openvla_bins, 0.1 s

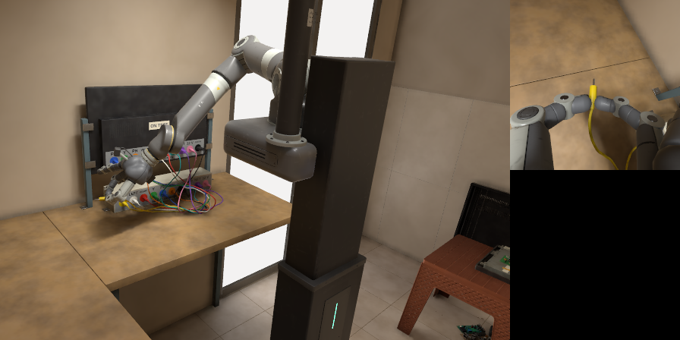R -478 87 1269, -74 67 2, -38 -44 82, 4, tips 0 -17 159, 30 126 156, 0 9 161, -30 126 155. Base. Camera 675, 8 -94 -33

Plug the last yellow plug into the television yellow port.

138 117 131 125 141 132 0 128 128 128 128 128 128 128 128 128 128 128 128 128 128 128
